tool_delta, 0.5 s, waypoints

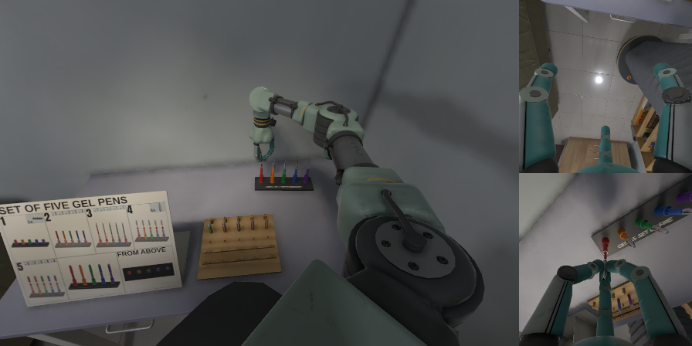R 10 515 662, 0 100 0, 49 0 -87, 4, tips 0 -11 147, 8 4 146, -8 4 147. L -426 298 -37, -1 100 0, 71 1 70, 142, tips 0 82 147, 71 -41 147, -71 -41 147. Base. Head -45 42. Camera 668, 0 67 74, 100 0 0

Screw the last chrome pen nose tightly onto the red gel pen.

R501501534500500448496t500511495i491494495m512489492 L500500500
